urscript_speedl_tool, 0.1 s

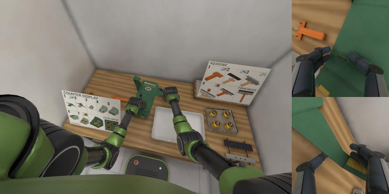R 209 841 571, 36 62 70, 52 -76 40, 49, tips 0 -34 146, 12 32 146, -12 32 146. L -83 891 478, -36 83 43, 93 37 5, 45, tips 0 30 145, 12 -32 147, -12 -32 147. Base. Head 12 58. Camera 922, 0 85 53, 100 0 0

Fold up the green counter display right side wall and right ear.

speedl(in_tool([0.203, 0.017, -0.078, 0.18, 0.52, 0.01]), a=5) # right
rq_move(158) # right
set_thumb([0.000, 0.000, 0.000]) # right
set_index([0.000, 0.000, 0.000]) # right
set_middle([0.000, 0.000, 0.000]) # right
speedl(in_tool([0.000, 0.000, 0.000, 0.00, 0.00, 0.00]), a=5) # left
rq_move(157) # left
set_thumb([0.000, 0.000, 0.000]) # left
set_index([0.000, 0.000, 0.000]) # left
set_middle([0.000, 0.000, 0.000]) # left
set_base([0.000, 0.000, 0.00])
set_head([0.00, 0.00])
